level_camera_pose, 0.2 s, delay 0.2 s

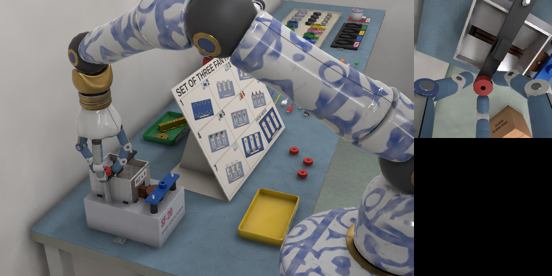R -209 553 856, 1 100 1, 88 0 -47, 30, tips 0 -23 146, 20 12 147, -20 12 146. Base. Camera 714, 0 49 87, 100 0 0
R448638464501600501588500453030t500500500i500500500m500500500 B500500500

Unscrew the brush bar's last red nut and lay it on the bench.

R448638464501600501589500454018t500505500i494496500m505497501
